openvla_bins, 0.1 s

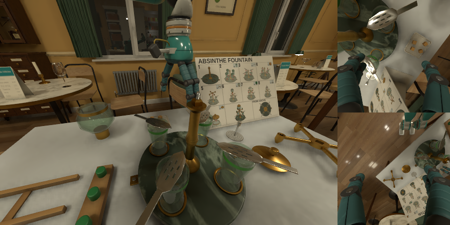R 343 -146 -65, 0 87 50, -91 -21 37, 126, tips 0 -75 146, 12 74 147, -12 74 147. L 24 -60 349, 0 87 50, -58 -41 71, 125, tips 0 72 146, 12 -70 147, -12 -70 147. Base. Head 25 30. Camera 300, 0 -87 -50

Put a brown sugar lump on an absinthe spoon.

128 128 128 128 128 128 255 128 128 128 128 128 128 128 128 128 120 132 140 128 133 131 212 128 127 128 128 130 128 128 130 128 128 128 128 128 128
